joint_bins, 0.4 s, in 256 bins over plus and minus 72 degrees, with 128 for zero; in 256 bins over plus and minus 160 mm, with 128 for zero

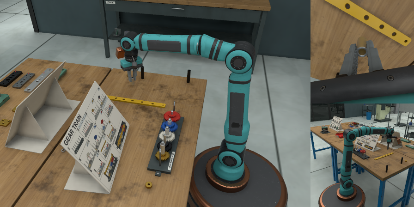R joints -2 1 96 0 83 40, 669 20 990, 0 -1 -100, 61 79 0, 18. Base. Camera 13 1190 1818, 32 -73 -60, -91 -40 0

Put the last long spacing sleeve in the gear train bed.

112 116 138 128 130 143 18 128 128 128
